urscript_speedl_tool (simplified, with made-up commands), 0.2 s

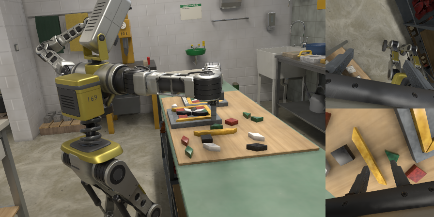R 193 420 1141, 0 100 0, 20 0 98, 47. L -399 189 1569, 0 100 0, 77 0 -64, 110. Base. Camera 1368, -2 31 95, 100 8 0

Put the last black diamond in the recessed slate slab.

right: speedl(in_tool([-0.163, -0.166, -0.002, 0.00, -0.01, 0.40]), a=5)
right: rq_move(147)
left: speedl(in_tool([0.000, 0.000, 0.000, 0.00, 0.00, 0.00]), a=5)
left: rq_move(0)
set_base([0.000, 0.000, 0.00])
